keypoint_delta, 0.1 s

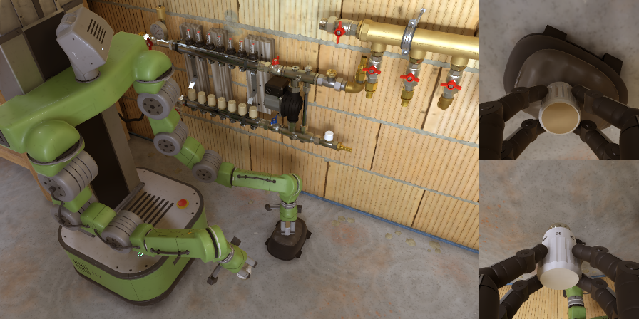R -58 1050 678, 25 91 34, -80 0 60, 25, tips 19 -19 145, 18 22 146, -18 24 146, -18 -24 146. L 116 1305 1003, 0 100 0, 11 0 99, 23, tips 19 20 145, 18 -19 145, -18 -12 144, -18 13 144. Camera 1399, -4 68 74, 100 6 0

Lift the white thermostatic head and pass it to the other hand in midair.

R500500500488500509512500491t499524488i500463481m500460480r500539480 L500502499498499485501499515t499483494i501526489m501517492r501483492
